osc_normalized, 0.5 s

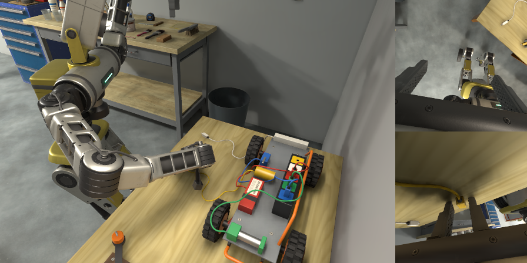R 381 -143 17, -39 59 -70, -84 -54 1, 26. L 322 244 440, 0 0 -100, 0 -100 0, 110. Base. Camera 488 -811 669, -6 79 -61, 100 7 0

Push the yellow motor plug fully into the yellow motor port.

[-0.001, -0.002, -0.007, 0.000, 0.000, 0.000, 1.00, 0.000, 0.000, 0.000, 0.000, 0.000, 0.000, -1.00, 0.000, 0.000, 0.000]
